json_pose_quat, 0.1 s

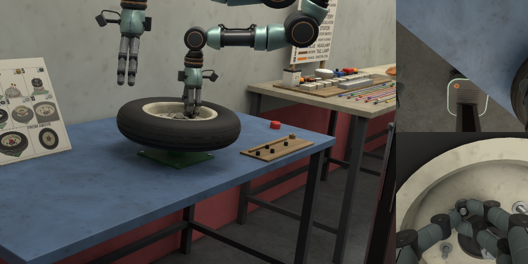R 488 -318 135, 0 0 -100, -35 94 0, 0, tips 0 -9 144, 12 13 146, -12 -1 142. L 638 90 314, 0 0 -100, 0 -100 0, 126, tips 0 75 145, 12 -74 147, -12 -74 147. Base. Camera 506 1303 528, -3 -96 -27, -100 1 9
{"right": {"position": [0.488, -0.318, 0.135], "rotation": [0.000, 0.179, -0.984, -0.001], "gripper": 0.000, "thumb": [0.000, -0.009, 0.144], "index": [0.012, 0.013, 0.146], "middle": [-0.012, -0.001, 0.142]}, "left": {"position": [0.638, 0.090, 0.314], "rotation": [0.001, -1.000, -0.001, 0.001], "gripper": 0.126, "thumb": [0.000, 0.075, 0.145], "index": [0.012, -0.074, 0.147], "middle": [-0.012, -0.074, 0.147]}, "base": [0.000, 0.000, 0.000]}

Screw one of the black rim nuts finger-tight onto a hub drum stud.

{"right": {"rotation": [0.000, 0.088, -0.996, -0.001], "thumb": [0.000, 0.006, 0.137], "index": [0.012, -0.004, 0.140], "middle": [-0.012, -0.006, 0.140]}, "left": {"rotation": [0.001, -1.000, 0.000, 0.001]}}
